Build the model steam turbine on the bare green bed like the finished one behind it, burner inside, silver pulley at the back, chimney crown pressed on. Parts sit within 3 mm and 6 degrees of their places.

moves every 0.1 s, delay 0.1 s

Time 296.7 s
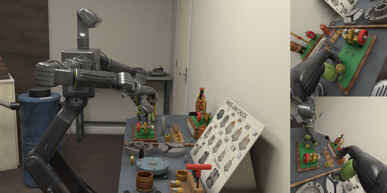C513 R504594596527591530560459569060t515510625i524584626m507584625r490540566l479539560e406552547 L502636661496600500413496549027t515476625i524435625m506433625r490457556l478458551e495581749

Lt500501500i500501500m500501500
L499500501t500502500i500498500m500498500
L499498501t500504500i500495500m500496500
L499493501t500507500i500489500m500491500r500501502l500501501
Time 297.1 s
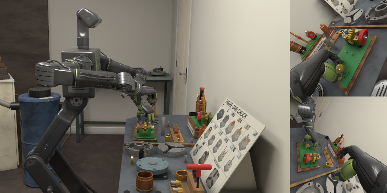C513 R504594596527591530560459569060t515510625i524584626m507584625r490540566l479539560e406552547 L502636661496600500413496549030t515478625i524434626m506432625r490457556l478458551e495582750

L499487501i500488500m500490500r500504504l500500503
L499484501t500504500i500493500m500494500r500501505l500501503
L499485501t500499500i500499500m500499500r500501503l501502506
L499489501r500499505
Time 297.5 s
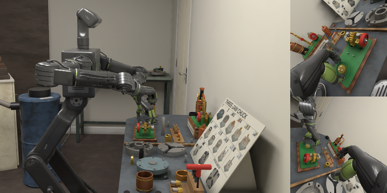C513 R504594596527591530560459569060t515510625i524584626m507584625r490540566l479539560e406552547 L502631661496600500413496549046t515484625i524423626m506423625r490459560l478459554e495580750

L499492501l500500503
Lm500501500l500500502
Lr500500502
hold
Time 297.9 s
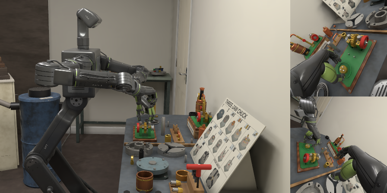C513 R504594596527591530560459569060t515510625i524584626m507584625r490540566l479539560e406552547 L502629661496600500413496549043t515482625i524424626m506425625r490459565l478461559e496578750

Ll501500501
Lr500501501
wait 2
L500488501500499500500t500512500i500489500m500488500e503490498
L504478504500497500500t500515500i500485500m500485500
L516479515498489500500
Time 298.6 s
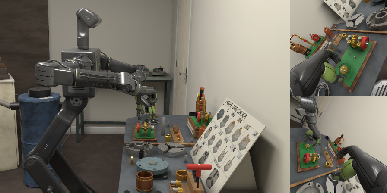C513 R504594596527591530560459569060t515510625i524584626m507584625r490540566l479539560e406552547 L502626661496600500412496548053t515487625i524419626m506419625r490460566l479461560e496577749

L528487527497480500500
L536494534497474499500
L539498536496472499500
L540500535496472499500e495501517
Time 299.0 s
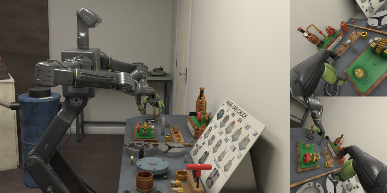C513 R504594597527591530560459569060t515510625i524584626m507584625r490540566l479539560e406552547 L515621673497600495402498519072t515497625i524409626m506410625r490460566l479461560e495574756

L540500535496472500500e496499513
L539499535497472500500
L539500536497472499500
L539501535497472498500
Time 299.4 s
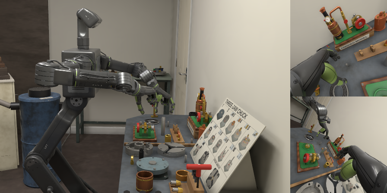C513 R504594596527591530560459569060t515510625i524584626m507584625r490540566l479539560e406552547 L532622688501599489403499478072t515497625i524409626m506410625r490460566l479461560e493575763

L539501536497472498500
L539500535497472497500e501499498
L538500535498472497500
L538499534498472497500
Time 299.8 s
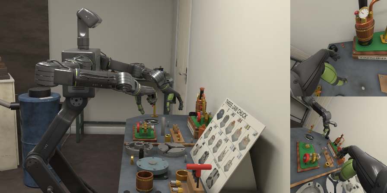C513 R504594597527591530560459569060t515510625i524584626m507584625r490540566l479539560e406552547 L549622703510599487420500440072t515497625i524409626m506410625r490460566l479461560e492576764

L538500534498472496500
L539500534499472496500
L538501534499473496500
L536500532499474496500e508494476
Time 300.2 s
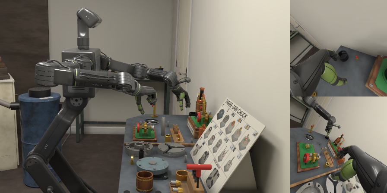C513 R504594596527591530560459569060t515510625i524584626m507584625r490540566l479539560e406552547 L566623718519598491451501413072t515497625i524409626m506410625r490460566l479461560e494576759

L532500528499477497500
L525503522499482497500
L517508515499487498500
L508510509
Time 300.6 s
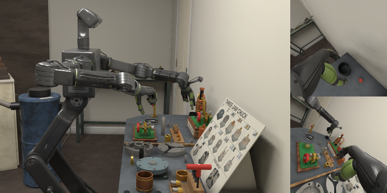C513 R504594596527591530560459569060t515510625i524584626m507584625r490540566l479539560e406552547 L579624729525597496481501402072t515497625i524409626m506410625r490460566l479461560e497574749

L501509503500498499500
L499505501
hold
L499499501
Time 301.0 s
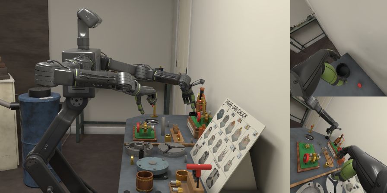C513 R504594596527591530560459569060t515510625i524584626m507584625r490540566l479539560e406552547 L581628731526597497485501401072t515497625i524409626m506410625r490460566l479461560e497575745

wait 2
L499506501
L499512502
L498514502
L498512501
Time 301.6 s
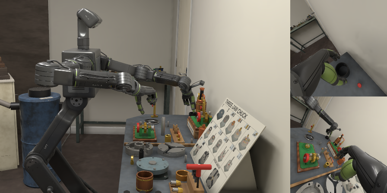C513 R504594596527591530560459569060t515510625i524584626m507584625r490540566l479539560e406552547 L581631731526597497485501401072t515497625i524409626m506410625r490460566l479461560e497577744

L499509500
L499506500
hold
hold
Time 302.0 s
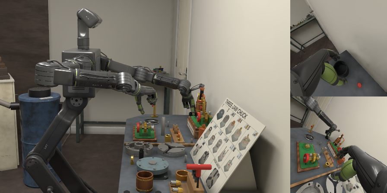C513 R504594596527591530560459569060t515510625i524584626m507584625r490540566l479539560e406552547 L581635731526597497485501401072t515497625i524409626m506410625r490460566l479461560e497579743

hold
L499499502
hold
hold
hold
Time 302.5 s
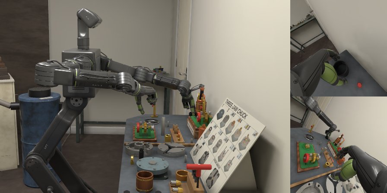C513 R504594596527591530560459569060t515510625i524584626m507584625r490540566l479539560e406552547 L581635731526597497484501401072t515497625i524409626m506410625r490460566l479461560e497579743

Lt500496500i500504500m500505500
hold
Li500504500m500505500
Lt500497500i500504500m500505500
Lt500497500i500504500m500505500
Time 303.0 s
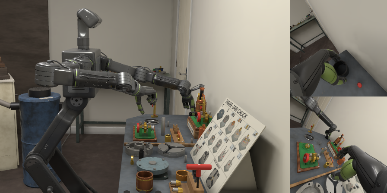C513 R504594596527591530560459569060t515510625i524584626m507584625r490540566l479539560e406552547 L581635731526597497485501401064t515493625i524413626m506415625r490460566l479461560e496579743

Lt500497500i500504500m500505500
Lt500497500i500504500m500505500
Lt500496500i500505500m500499500
Li500505500m500499500
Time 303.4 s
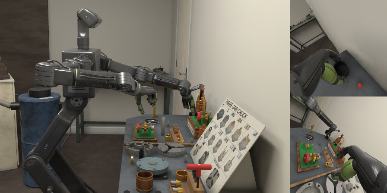C513 R504594596527591530560459569060t515510625i524584626m507584625r490540566l479539560e406552547 L581635731526597497485501401056t515490625i524418626m506420625r490460566l479461560e496579743

Lt500501500i500505500
Lt500499500i500501500m500502500
Lt500494499i499503499m500504499r500500499l500500499
Lt501488499i499504499m500506499r500500497l500500497
Lt501488499i499505499
Lt501488499i500507499m500506499r500500497
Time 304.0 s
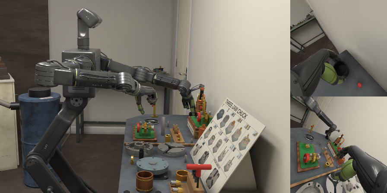C513 R504594596527591530560459569060t515510625i524584626m507584625r490540566l479539560e406552547 L581635731526597497485501401053t515489624i524421625m506421625r490460565l479461558e496579743

Lr500500497l501499498
Ll501499498
Lt500488499r500500497l501499498
Lr500500497l500500498
L498492500
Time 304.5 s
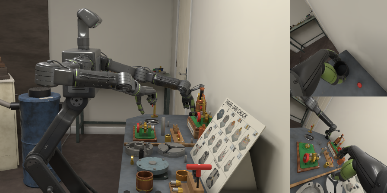C513 R504594596527591530560459569060t515510625i524584626m507584625r490540566l479539560e406552547 L581635731526597497485501401052t515488624i524422625m506421625r490460560l479460555e496579743

L497482499500502500500t501488499i499506500r500499497l500500498
L492476495500509500500
L484480489500520500500e495495536
L477486484500528500500r500499499l500499499e491496543
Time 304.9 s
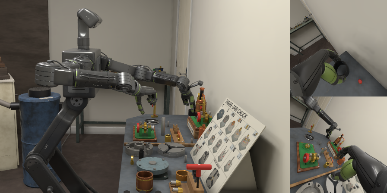C513 R504594596527591531560459569060t515510625i524584626m507584625r490540566l479539560e406552547 L579629729525597494475501403052t515488624i524422626m506421625r490459557l479460552e496577747

L474492482500532500500
L475495481499532500500
L476495481499532501500r499499499l500499499
L476495481499532501500
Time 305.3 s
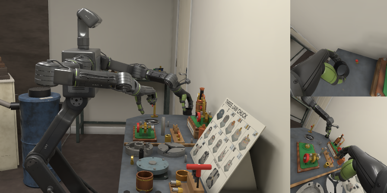C513 R504594597527591530560459569060t515510625i524584626m507584625r490540566l479539560e406552547 L568626720520597484435501424052t515488624i524422626m506421625r490458557l478459552e491577764

L476495481499532500500e489496524
L476495481499532500500e490493522
L476494481500532500500
L475495480500532500500
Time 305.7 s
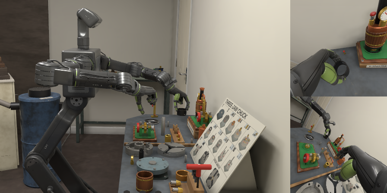C513 R504594596527591530560459569060t515510625i524584626m507584625r490540566l479539560e406552547 L558625711509597476407500463052t515488624i524422626m506421625r490458556l478458551e486575775

L476494480499532500500
L476495481499532500500
L477495481499532500500
L476495480500532501500e500492503
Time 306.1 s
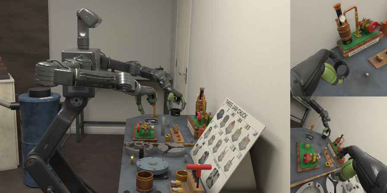C513 R504594596527591530560459569060t515510625i524584626m507584625r490540566l479539560e406552547 L547623702497597475400500510052t515488624i524422626m506421625r490458556l478458551e483574781

L476494480500531500500e503491499
L476494480500531500500e504493497
L476495480500532500500e506496493
L477495480500532500500
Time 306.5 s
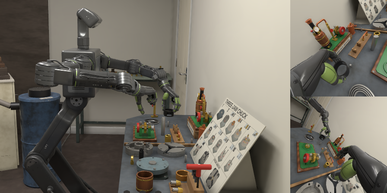C513 R504594596527591530560459569060t515510625i524584626m507584625r490540566l479539560e406552547 L537622692485597479416498554052t515488624i524422626m506421625r490458556l478458551e483571781

L476495479500532501500
L475495479500532501500
L474496479500532500500
L474495479499532500500
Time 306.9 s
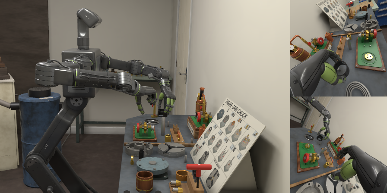C513 R504594596527591530560459569060t515510625i524584626m507584625r490540566l479539560e406552547 L527620683476596489450497586052t515488624i524422626m506421625r490458556l478458551e487572775

L475495479500532500500
L475495479500532500500
L474495478500532500500e513500465
L474495479500532500500e512499463
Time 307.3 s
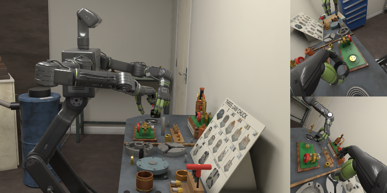C513 R504594596527591530560459569060t515510625i524584626m507584625r490540566l479539560e406552547 L516619674473596501495498600052t515488624i524422626m506421625r490458556l478458551e492574764

L474495479500532500500e511498460
L475496480500531501500e509499458
L476496481500529500500e506498461
L480501485500523500500e503500467
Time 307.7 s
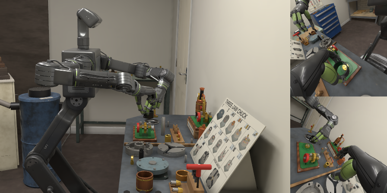C513 R504594596527591530560459569060t515510625i524584626m507584625r490540566l479539560e406552547 L506617665475596513541498591052t515488624i524422626m506421625r490458556l478458551e497573748

L485508490500516500500
L491513495500510500500
L496512499
L499508501t502488499i499507499r500499500
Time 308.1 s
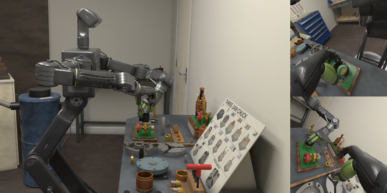C513 R504594596527591530560459569060t515510625i524584626m507584625r490540566l479539560e406552547 L501621661479596519560498580052t515488624i524422626m506421625r490458556l478458551e498575737

hold
hold
hold
hold
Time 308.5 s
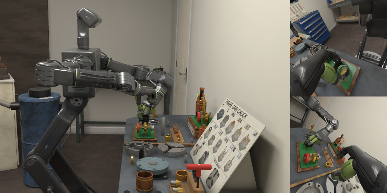C513 R504594596527591530560459569060t515510625i524584626m507584625r490540566l479539560e406552547 L501623661479596518560498580052t516488624i524422625m506421625r490457556l478458551e498576737

hold
L499499502500498499500
L499500502499496498500
L499500503499495498500
L500501503499495498500
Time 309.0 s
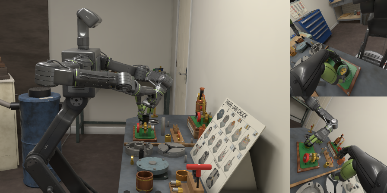C513 R504594596527591530560459569060t515510625i524584626m507584625r490540566l479539560e406552547 L502623661480596517557497582052t516488624i524422625m506421625r490457556l478458551e497576738

L500506502
L499511501499499499500
L499512501
L499508501
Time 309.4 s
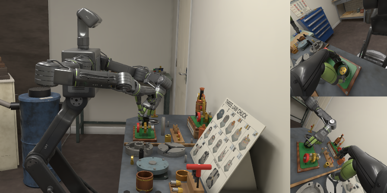C513 R504594596527591530560459569060t515510625i524584626m507584625r490540566l479539560e406552547 L502627661481597515553497584052t516488624i524422625m506422625r490457556l478458551e497578741

L499504501
hold
hold
Lt500487499i499506499
hold
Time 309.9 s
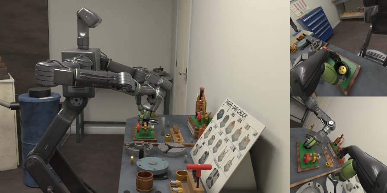C513 R504594596527591530560459569060t515510625i524584626m507584625r490540566l479539560e406552547 L502629661481597515553497584052t516488624i524422625m506422625r490457556l478458551e496580741

hold
L499499501500499500500
L499501502501498501500
L499503502501498501500
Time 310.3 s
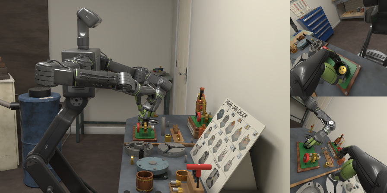C513 R504594596527591530560459569060t515510625i524584626m507584625r490540566l479539560e406552547 L502629661481597515553497585052t515488624i524422625m506421625r490457556l478458551e496580741

L500503501
hold
L499500501
hold
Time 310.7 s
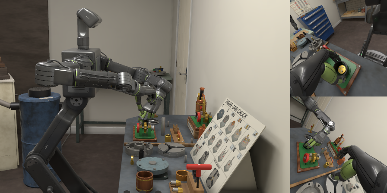C513 R504594596527591530560459569060t515510625i524584626m507584625r490540566l479539560e406552547 L502631662480597516552497586052t515488624i524422625m506421625r490457556l478458551e496580740

hold
hold
Lt500494500i500503500m500503500
L499499500t500501500i500501500m500501500
Lt500502500i500498500m500498500
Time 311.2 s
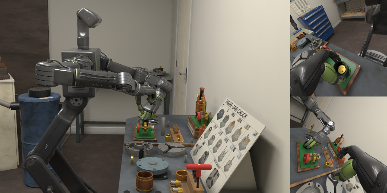C513 R504594596527591530560459569060t515510625i524584626m507584625r490540566l479539560e406552547 L502631662480597516552497586052t515489624i524422625m506421625r490457556l478458551e496581741

L499498501t500504500i500495500m500495500
L499493501t500506500i500490500m500491500r500501502l500501501
L499486501i500492500r500503503l501502505
L499484501t500502500r500502506l500501503e504489499
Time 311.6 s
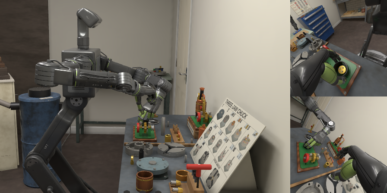C513 R504594596527591530560459569060t515510625i524584626m507584625r490540566l479539560e406552547 L502630661480597516552497586061t515493625i524417625m506417625r490457556l478458551e496580740

L499485501t500499500r500501504l501502505
L499489501l500500503
L499492501r500500502
L499496501r500500502l500500502
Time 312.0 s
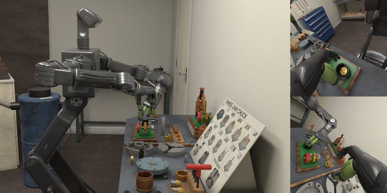C513 R504594596527591530560459569060t515510625i524584626m507584625r490540566l479539560e406552547 L502624661480597516552497586068t515495625i524412625m506412625r490459561l478460556e497576741

Lr500500502
Lr500500502
Lr500500502l501500501
Lr500500502
hold
Ll500501501
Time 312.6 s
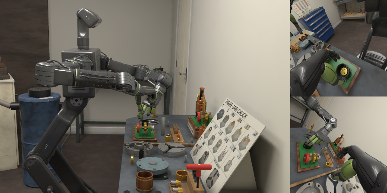C513 R504594596527591530560459569060t515510625i524584626m507584625r490540566l479539560e406552547 L502623661480597516552497586067t515494625i524412625m506412625r490460565l479460559e497576741

hold
L499498501t500502500i500497500m500497500
L499492501500497499500
L499486501499492498500
L499489502499484497500
L499497503498476496500
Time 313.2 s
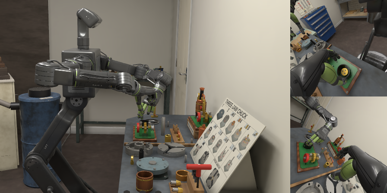C513 R504594596527591530560459569060t515510625i524584626m507584625r490540566l479539560e406552547 L502621661480597514547496588071t515496625i524410625m506410625r490460566l478461560e497575743

L499501503498471494500
L498501503498470494500
L498500503498470494500
L498501502499470494500
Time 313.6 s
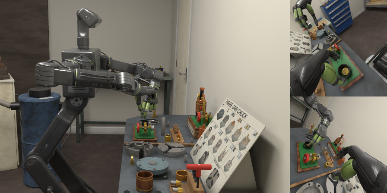C513 R504594597527591530560459569060t515510625i524584626m507584625r490540566l479539560e406552547 L502621662484599505509496600072t515496625i524409625m506410625r490460566l478461560e495574755

L498502502500470494500
L498502502501471494500
L498501502501472495500
L498501501501474495500e502503492
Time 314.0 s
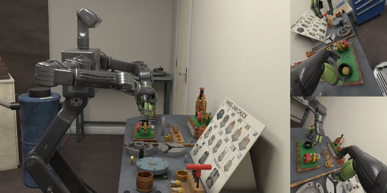C513 R504594596527591530560459569060t515510625i524584626m507584625r490540566l479539560e406552547 L502622662493600500465497594072t515496625i524409625m506410625r490460566l478461560e494572761

L499501501501478496500
L499501500501483497500
L499502501501489498500
L499503500501494498500
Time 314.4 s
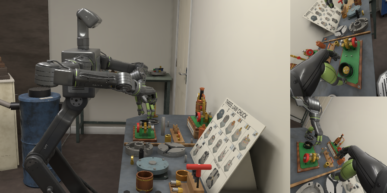C513 R504594596527591530560459569060t515510625i524584626m507584625r490540566l479539560e406552547 L502622662499600500437499578072t515496625i524409625m506410625r490460566l478461560e494574758

L499502501
hold
hold
hold
